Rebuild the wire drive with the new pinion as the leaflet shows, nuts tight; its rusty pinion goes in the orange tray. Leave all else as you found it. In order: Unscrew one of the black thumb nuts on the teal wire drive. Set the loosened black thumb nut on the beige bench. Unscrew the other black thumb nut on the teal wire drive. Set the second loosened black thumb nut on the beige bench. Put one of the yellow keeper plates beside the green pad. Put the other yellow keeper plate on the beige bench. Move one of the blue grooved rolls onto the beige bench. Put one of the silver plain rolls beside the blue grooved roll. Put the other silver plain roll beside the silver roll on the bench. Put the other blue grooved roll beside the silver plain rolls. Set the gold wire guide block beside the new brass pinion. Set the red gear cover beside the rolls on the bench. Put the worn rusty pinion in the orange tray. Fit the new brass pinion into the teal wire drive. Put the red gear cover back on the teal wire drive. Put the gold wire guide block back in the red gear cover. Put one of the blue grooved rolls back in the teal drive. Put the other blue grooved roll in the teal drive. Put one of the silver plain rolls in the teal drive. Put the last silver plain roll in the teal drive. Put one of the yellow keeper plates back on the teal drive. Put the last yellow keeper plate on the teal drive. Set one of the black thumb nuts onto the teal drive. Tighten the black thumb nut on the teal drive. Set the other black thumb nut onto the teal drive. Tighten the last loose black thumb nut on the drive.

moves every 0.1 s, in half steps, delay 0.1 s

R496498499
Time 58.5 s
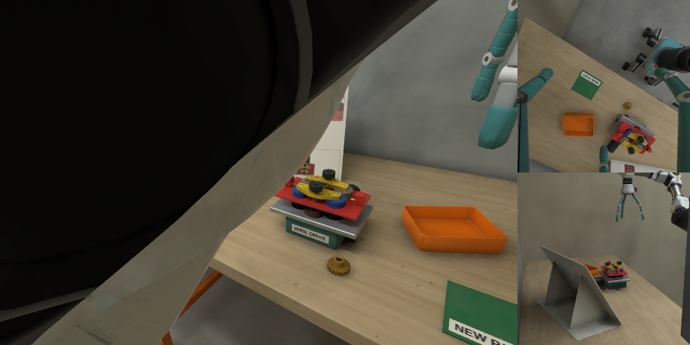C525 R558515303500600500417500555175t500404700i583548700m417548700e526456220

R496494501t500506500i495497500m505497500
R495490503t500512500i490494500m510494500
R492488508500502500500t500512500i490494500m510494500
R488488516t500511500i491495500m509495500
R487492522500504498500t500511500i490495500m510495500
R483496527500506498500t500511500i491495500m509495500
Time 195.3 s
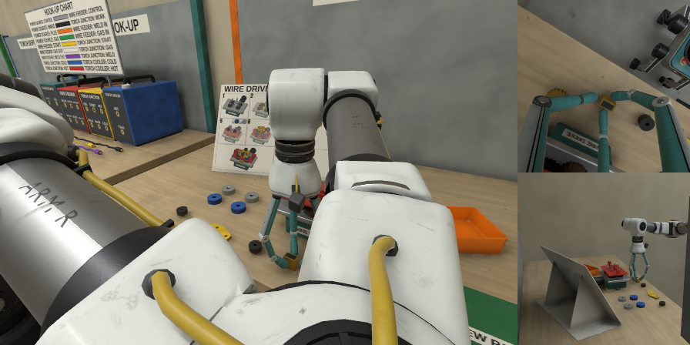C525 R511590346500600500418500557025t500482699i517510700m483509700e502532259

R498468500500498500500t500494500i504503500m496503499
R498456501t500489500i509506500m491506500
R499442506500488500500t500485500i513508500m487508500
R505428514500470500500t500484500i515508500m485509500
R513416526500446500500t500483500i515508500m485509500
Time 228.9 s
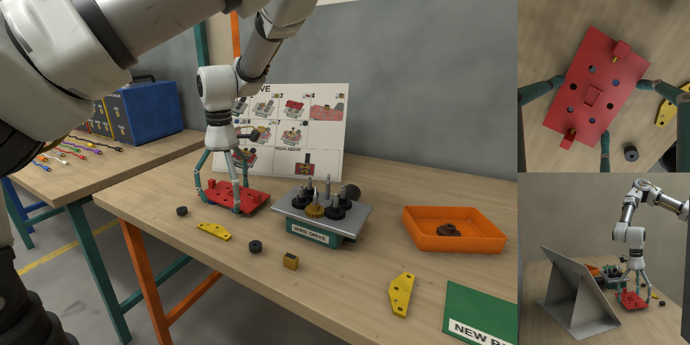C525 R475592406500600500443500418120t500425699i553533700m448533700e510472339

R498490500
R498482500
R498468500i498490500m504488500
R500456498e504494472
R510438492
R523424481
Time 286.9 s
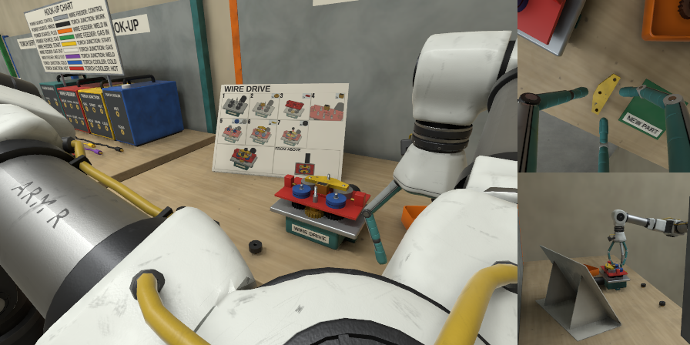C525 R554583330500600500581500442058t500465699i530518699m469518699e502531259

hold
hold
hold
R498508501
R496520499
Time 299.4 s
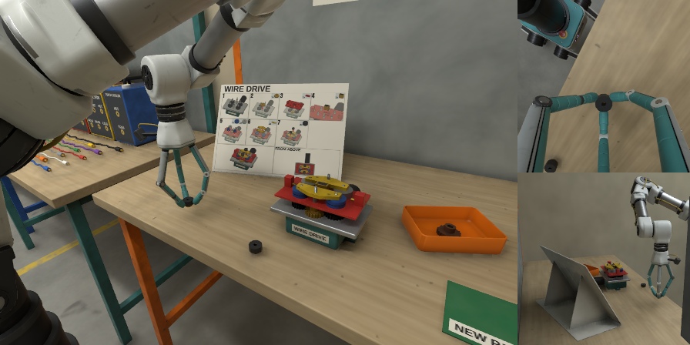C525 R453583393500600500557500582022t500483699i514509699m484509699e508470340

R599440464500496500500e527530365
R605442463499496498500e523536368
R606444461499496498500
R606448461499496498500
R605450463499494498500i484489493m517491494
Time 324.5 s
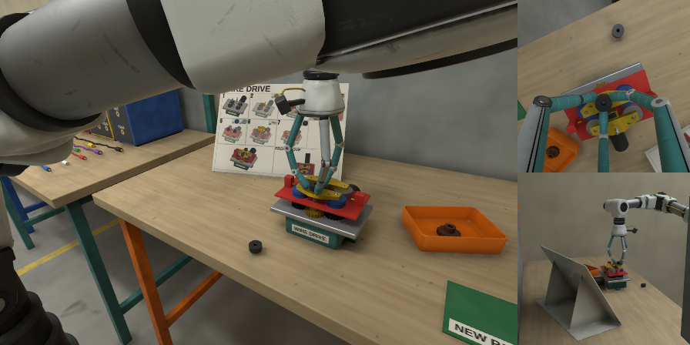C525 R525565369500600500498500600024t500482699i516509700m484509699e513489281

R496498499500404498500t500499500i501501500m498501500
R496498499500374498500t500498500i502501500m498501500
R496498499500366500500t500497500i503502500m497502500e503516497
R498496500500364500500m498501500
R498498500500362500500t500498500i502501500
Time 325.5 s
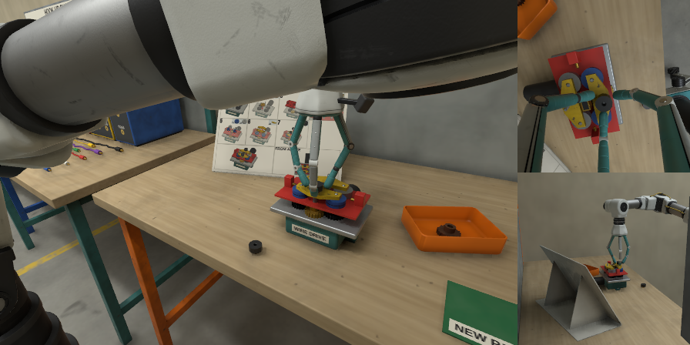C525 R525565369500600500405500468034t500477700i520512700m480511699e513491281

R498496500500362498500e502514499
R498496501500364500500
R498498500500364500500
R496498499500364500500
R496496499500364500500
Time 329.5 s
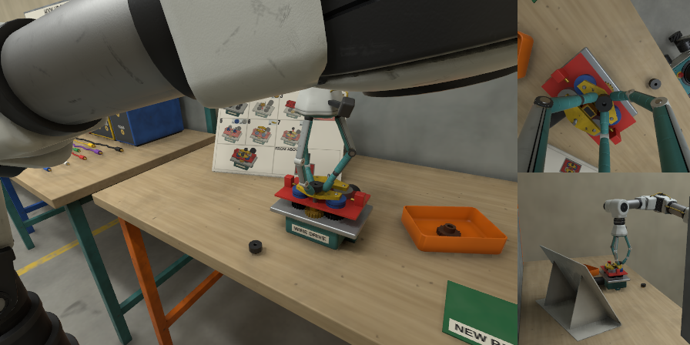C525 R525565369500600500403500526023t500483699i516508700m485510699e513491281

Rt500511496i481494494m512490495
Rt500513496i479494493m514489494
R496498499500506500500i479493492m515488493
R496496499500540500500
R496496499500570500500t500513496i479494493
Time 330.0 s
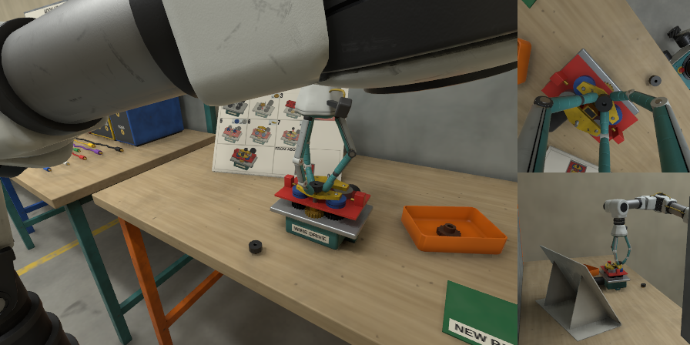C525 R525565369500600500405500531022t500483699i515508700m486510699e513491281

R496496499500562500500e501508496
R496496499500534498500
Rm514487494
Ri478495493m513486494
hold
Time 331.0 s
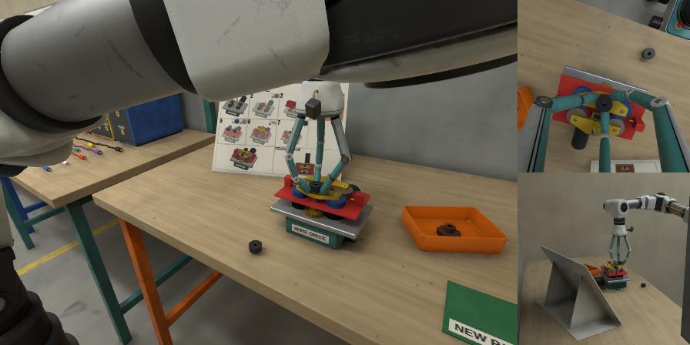C525 R525565369500600499438501578022t500483699i516508700m486511699e513490281

Ri476499492m512484494
hold
Rm511483493
Rt500510497i483496495m510489496
Rt500503499i494500499m503496499
R498494501t500499500i501501500m500501500
Rt500499500i501502500m499500500
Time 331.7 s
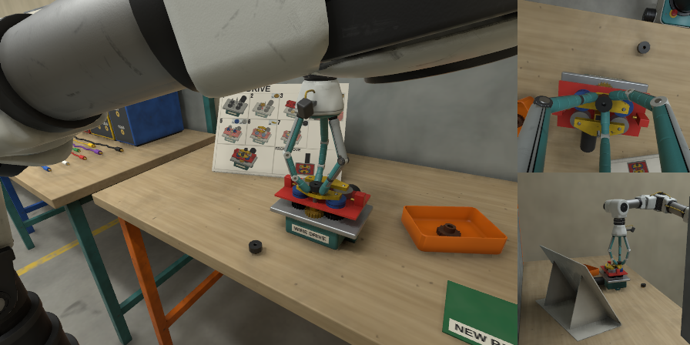C525 R525565369500600499445501583023t500482699i516507700m486511699e513489281

R498494500t500499500i501502500m498500500
R496486499t500499500i501502500m498501500
R496474499t500495500i505503500m495502500
R494460499500492500500i504503500m496501500
R490454498500478500500m496500500
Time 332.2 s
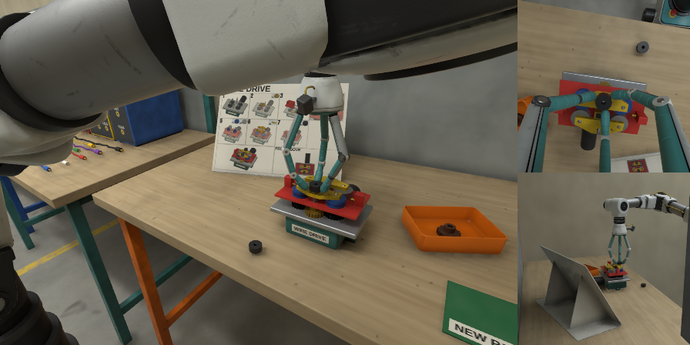C525 R525563369500600500445500584031t500478700i520510700m483513699e513489281

R479460493500446500500
R467472490500414500500i499501499e499520485
R456490486500392500500
R452506485500384500500
R448520484500382500500
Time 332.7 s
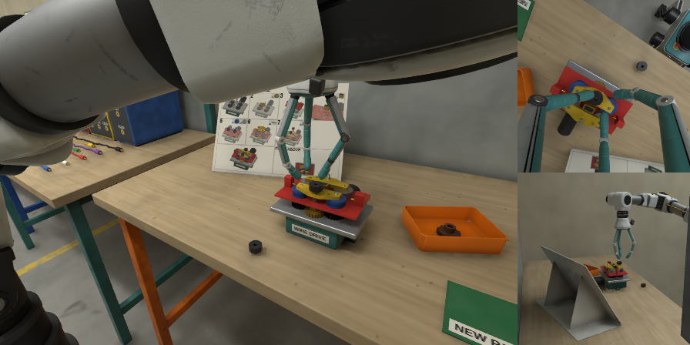C525 R520556368500600500413500549037t500475700i521512699m479513699e512490279

R446528483500382500500
R446536485500382500500
R444540485500380500500
R444546483498380500500
R444550483498382500500
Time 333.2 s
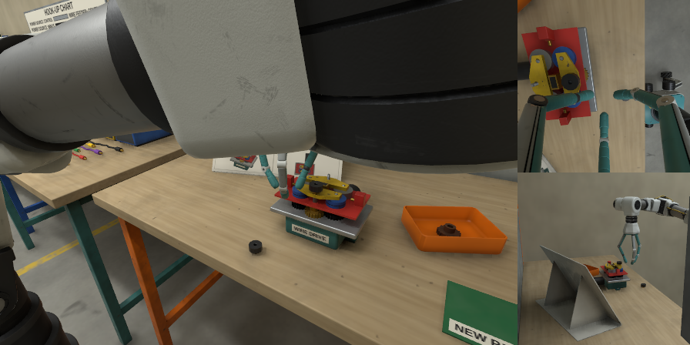C525 R508563364500600500409501459037t500475700i521512699m479513699e512496275

R444556483500382500500
R446560483500384502500
R452562485500390502500
R458562488500404500500
R471554493500438500500
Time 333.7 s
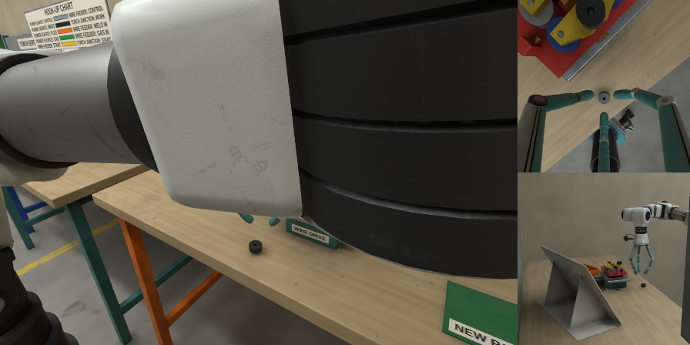C525 R497577360500600500478500403037t500475700i521512699m479513699e512503273

R481540495500470500500
R490522498
hold
hold
hold
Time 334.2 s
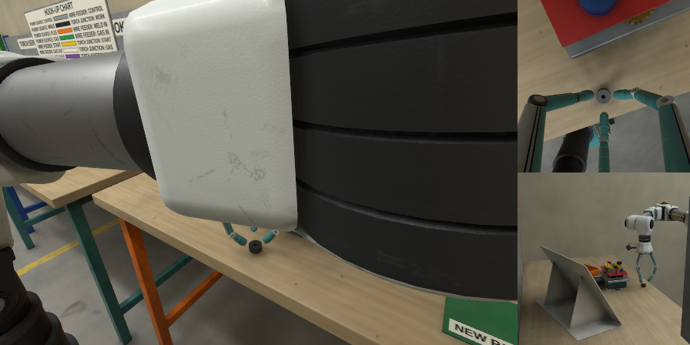C525 R493585358500600499506499400037t500475700i521512699m479513699e512504273

R499506504
R499514504e501516496
R500522502
R498524501
R498522501
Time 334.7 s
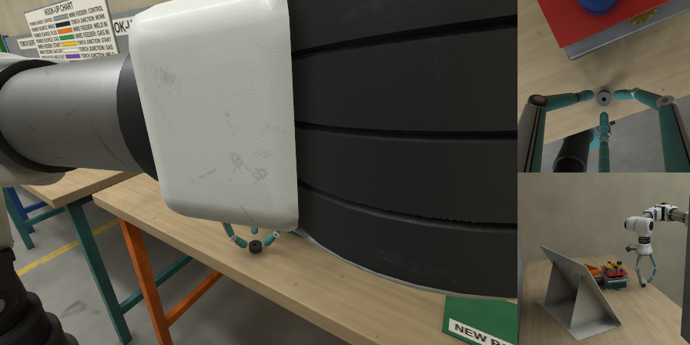C525 R493588359500600499506499400037t500475700i521512699m479513699e512505273

R498518501t500503500i499499500m502498500
Rt500505500i497498500m504497500
R496506499t500505500
Rt500505500i497498500m504498500
Rt500505500i497498500m504498500
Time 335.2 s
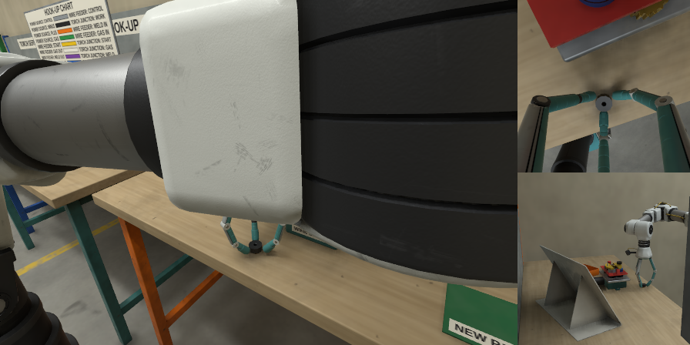C525 R493592359500600499506499400029t500480700i519511699m482511699e512505274

Rt500505500i497498500m504498500
Rt500500499i500500501m499500500
Rt500506498i494497498m506495498
R498496501t500511496i487493495m513492495
R498486501t500515495i483490493m518489493
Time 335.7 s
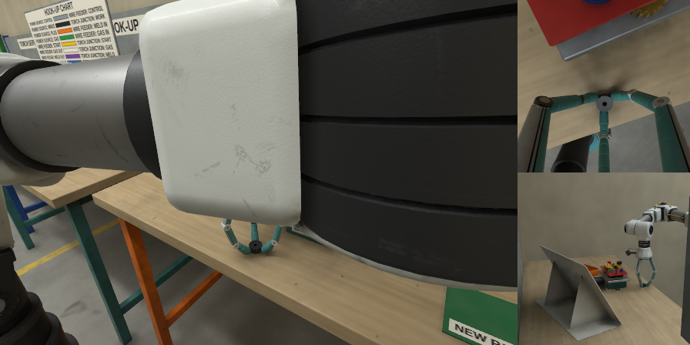C525 R493592359500600500506500400024t500484699i516510699m484510700e512505274

R498472501t500511496i487491495m516491494
R500456502500494500500t500508497i490493496m513492495
R503442503500484500500t500508498i489493496
R514422509500462500500
R525408516500438500500m512493496
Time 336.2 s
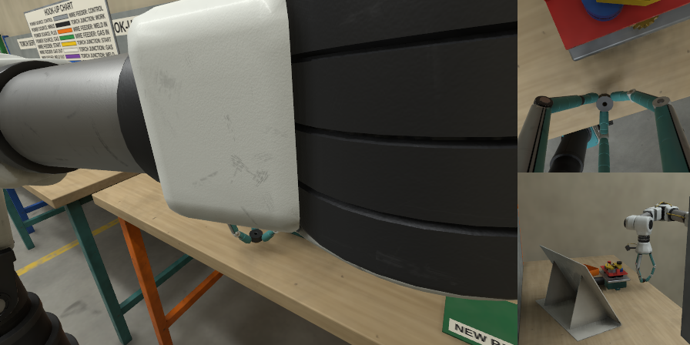C525 R494584359500600500512500401023t500484699i516509699m485509699e512504273

R539404526500412500500e503470513
R552408533500394500500
R560420534500386500500t500511497i487493496m514492495
R563432537500382500500t500512496i485492495m516491494
R565444538500380500500t500513496i483490494m517489493
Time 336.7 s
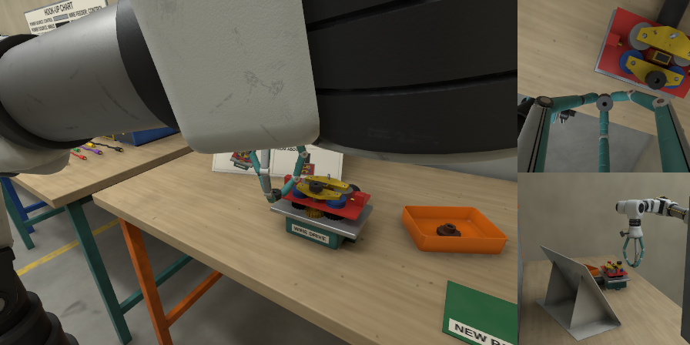C525 R505564366500600500576500435022t500484699i516510699m485510699e512496277

R567454540500380498500
R569462541500380498500e506470536
R569470541500380498500e507476539
R569478541500380500500e509482541
R567486538500380500500
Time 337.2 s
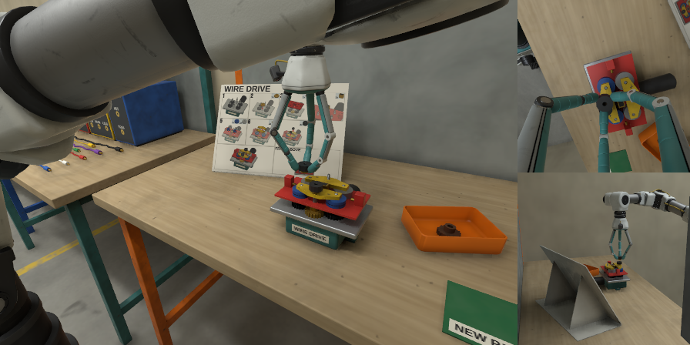C525 R521555375500600500597500523022t500484699i516509699m485509699e513486286

R564496535500386498500
R556508532500398498500
R536518523502432499500
R516522510
R503516503t500510497i486492495m515492495
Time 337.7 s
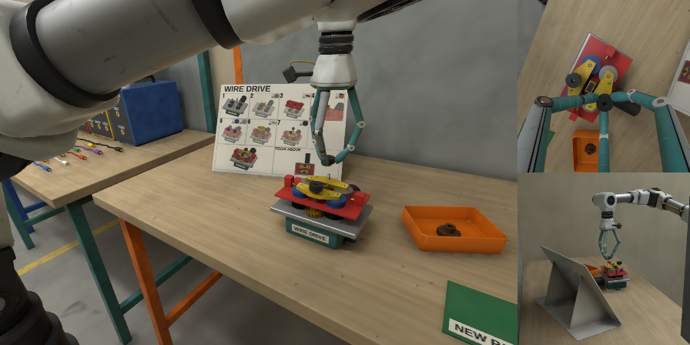C525 R534557383500600500556501583022t500484699i516509699m485509699e515483295

Rt500508498i489493496m513493496
R496500499500500498500
R496498499
Rm512493496
hold
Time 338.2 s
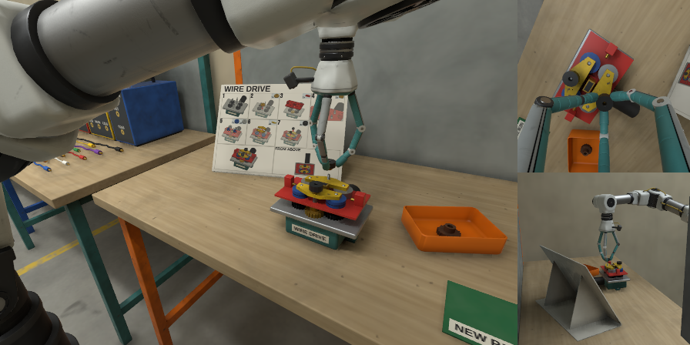C525 R534559383500600500554500584022t500484699i516509699m485510699e515483295

R497504497
R495510495
R495514495
R497514497
R498514500
R498514500
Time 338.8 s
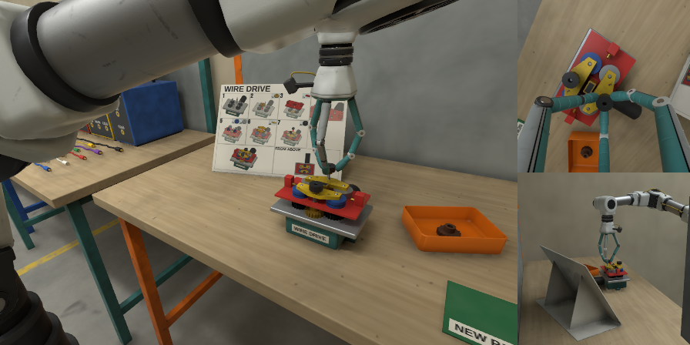C525 R534561382501600500554499584023t500484699i516509699m485510699e515484295

R496510499
hold
hold
hold
R496498499500550500500e502506500
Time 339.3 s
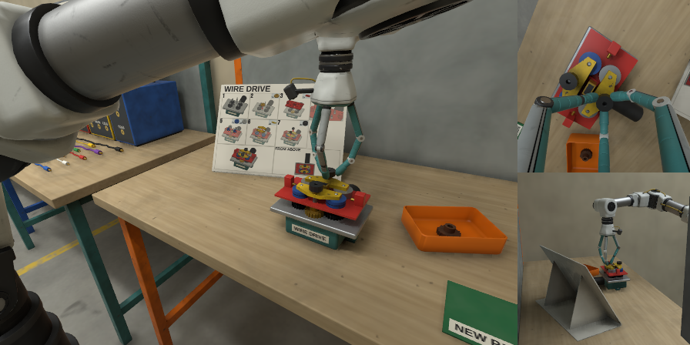C525 R534564382501600500554500584023t500484699i516509699m485510699e516485295

R496498501500600500500
R496498501500632500500i488495496m512492496
R493498503500640500500t500509497i486495495m512491495
R495498503500642500500t500511497i485494495m514490495e500496502
R495498503500642500500t500512496i484492494m516489493
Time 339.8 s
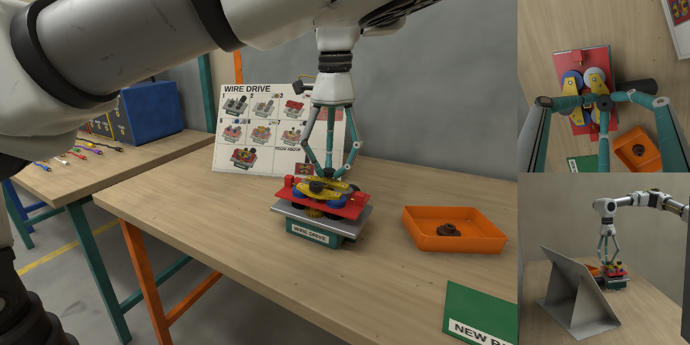C525 R534564382500600500598500518022t500484699i516510699m485510699e515483295

R496498501500642500500i483490494m518489493
R498498501500642498500
R498498501502642499500e498494501
R498498501502642499500i482491493m517488493
R498498501502642500500
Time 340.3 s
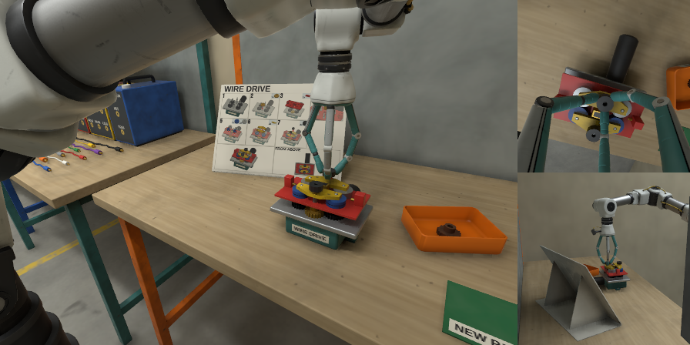C525 R534564383501600500559500419022t500485699i516509699m485510699e514481296

R500498502500642500500e497490503
R500498502500642500500
R500498502500642500500
R498498500500642500500
R498498500500642500500e496488501
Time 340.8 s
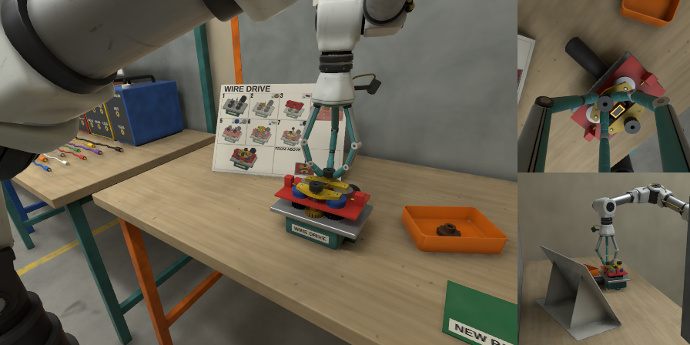C525 R534564383500600500453500412022t500485699i516510699m485510699e513477297

R498498500500642500500
R498498500500642500500
R498498500500642498500
R499498498500642498500e493484504
R499498498500642500500
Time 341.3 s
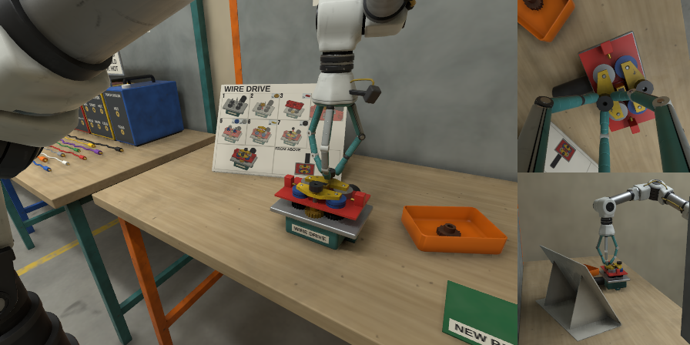C525 R535564383500600500400500504022t500484699i517509699m486510699e511472298

R497498497500642500500
R496498499500642500500
R496498499500642500500e489476510
R496498499500642500500i481493494m516489494
R494498499500632500500t500509497i486495495m512492495
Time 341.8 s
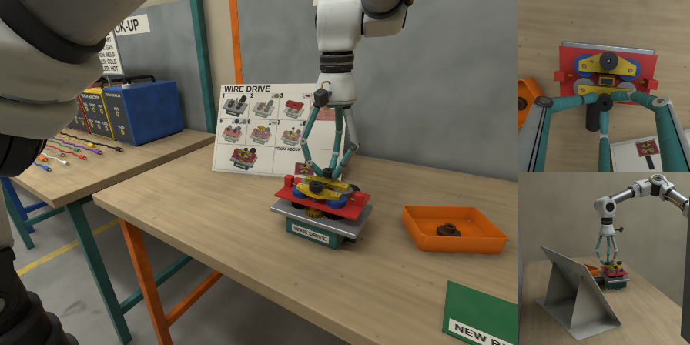C525 R534564382500600500460500592022t500484699i516509699m485509699e508466300

R494498499500586500500t500503499i495498499m504497499
R496498499500528500500t500499500i501500500m500501500
R496498499500456500500t500499500i502500500m500501500
R496498501500404500500t500498500i502501500m499501500e520538484
R496496501500374500500t500498500i502501500m499501500
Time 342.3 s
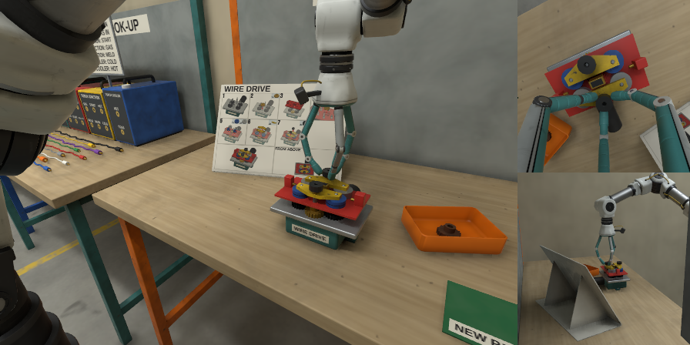C525 R534564382500600500489501599026t500482699i518510699m483510699e506462302

R498496501500366500500t500497500i502501500m498502500
R498496501500364500500i501500500
R498496501500364500500t500498500i501501500
R498498500500364500500t500498500m499500500
R499498498500362498500e515536489
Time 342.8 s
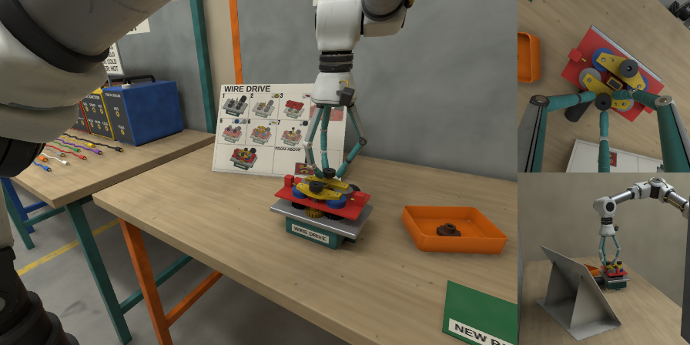C525 R534564383500600500408500540032t500478699i520511699m481512699e510469299

R496498499500362500500
R496498499500364500500
R498496500500364500500
R498496500500364500500
R496496499500364500500e510528494
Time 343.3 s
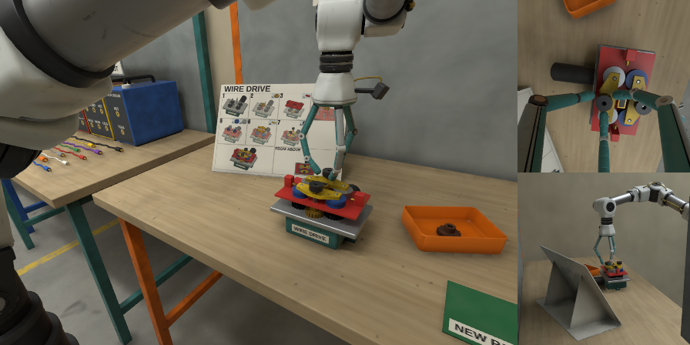C525 R534564383500600500422500438034t500477699i520511699m480512699e512475297

R496498499500364500500
R496498499500364500500
R496496499500362500500
R496496499500362500500
R498498500500364500500e507522496
